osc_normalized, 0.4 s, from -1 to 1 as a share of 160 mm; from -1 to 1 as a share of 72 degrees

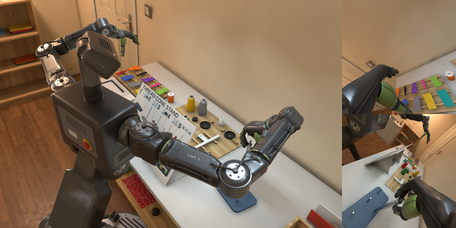R 373 -462 241, 0 1 -100, 14 99 1, 18, tips 15 30 124, 23 63 125, 6 63 125, -10 40 66, -21 40 59. L 544 370 330, 26 0 -96, -96 1 -26, 96, tips 15 12 123, 21 -106 124, 4 -106 125, -13 -107 122, -28 -104 102. Base. Camera -447 -720 1008, 62 49 -61, 64 -77 2

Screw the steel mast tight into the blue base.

[-0.001, 0.005, 0.000, 0.005, -0.001, 0.109, 0.79, 0.004, -0.009, -0.002, 0.000, -0.031, 0.001, 0.000, -0.028, 0.000, 0.000, 0.000, 0.000, 0.000, 0.000, 0.000, -0.003, 0.001, 0.001, 0.000, 0.000, 0.000, -1.00, 0.000, 0.000, 0.000, 0.000, 0.000, 0.000, 0.000, 0.000, 0.000, 0.000, 0.000, 0.000, 0.000, 0.000, 0.000, 0.000, 0.000, 0.000]
